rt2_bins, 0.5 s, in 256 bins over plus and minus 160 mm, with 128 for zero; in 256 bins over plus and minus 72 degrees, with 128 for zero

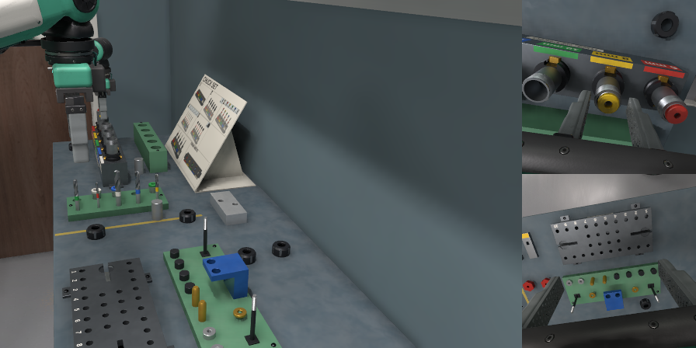R 461 -424 334, 0 0 -100, 0 100 0, 110. L 576 434 145, 0 0 -100, 1 100 0, 42. Base. Camera 435 -1146 568, 39 84 -38, 91 -40 6

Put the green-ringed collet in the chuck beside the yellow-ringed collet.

0 128 128 128 128 128 128 0 128 128 137 128 128 128 157 128 128 128
